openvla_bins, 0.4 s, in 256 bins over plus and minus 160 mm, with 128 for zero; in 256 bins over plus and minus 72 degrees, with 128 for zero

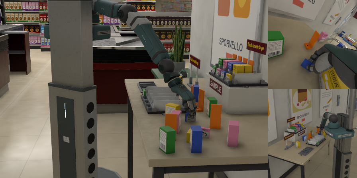R 253 108 1526, 21 93 31, 43 19 -88, 8, tips 15 34 124, 21 58 126, 4 58 125. Base. Camera 1348, 1 -97 -24

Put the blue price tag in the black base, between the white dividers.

128 109 124 128 126 129 0 128 128 128 128 128 128 128 128 128 128 128 128
